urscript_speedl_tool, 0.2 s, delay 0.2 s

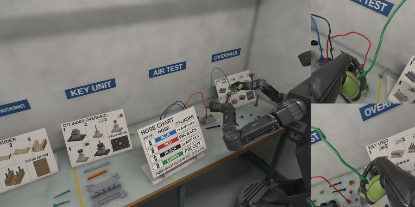R 542 777 1411, -85 53 -2, -3 0 100, 1, tips 18 35 106, 19 57 107, 6 46 63, -10 44 56, -22 42 51. L 412 840 1307, 33 54 78, 92 1 -40, 1, tips 17 -35 106, 19 -58 107, 7 -45 62, -10 -43 56, -22 -42 50. Base. Camera 1055, -2 52 85, 100 5 0

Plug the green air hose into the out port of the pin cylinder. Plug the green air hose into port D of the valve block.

speedl(in_tool([-0.066, 0.023, 0.116, -0.15, 0.03, 0.07]), a=5) # right
rq_move(255) # right
set_thumb([0.000, 0.000, 0.000]) # right
set_index([0.000, -0.004, -0.005]) # right
set_middle([0.000, 0.000, 0.000]) # right
set_ring([0.000, 0.000, 0.000]) # right
set_little([0.000, 0.000, 0.000]) # right
speedl(in_tool([-0.070, -0.057, -0.011, 0.36, 0.00, -0.18]), a=5) # left
rq_move(255) # left
set_thumb([0.000, 0.000, 0.000]) # left
set_index([0.000, 0.000, 0.000]) # left
set_middle([0.000, 0.000, 0.000]) # left
set_ring([0.000, 0.000, 0.000]) # left
set_little([0.000, 0.000, 0.000]) # left
set_base([0.000, 0.000, 0.00])
